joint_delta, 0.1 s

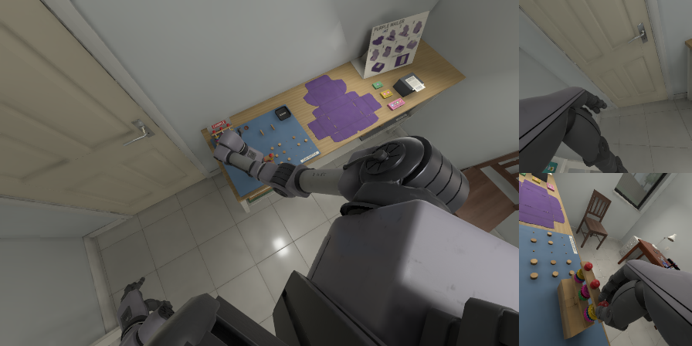R joints 22 2 51 -7 -109 167, 383 -338 983, 0 -1 -100, -98 -21 0, 9, tips 16 35 124, 21 57 124, 5 62 125, -12 43 56, -28 40 51. L joints -14 6 128 4 -77 4, 391 289 1165, 0 0 -100, -100 0 0, 96, tips 15 12 123, 26 -105 124, 5 -106 125, -16 -106 122, -40 -102 103. Torso joints 776. Base. Camera 187 -45 1861, 16 -27 -95, -86 -51 0

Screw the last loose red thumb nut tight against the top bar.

R497498503498502498502t500499500i500501500m500500500r500500500l500500500 L499501500500500500500
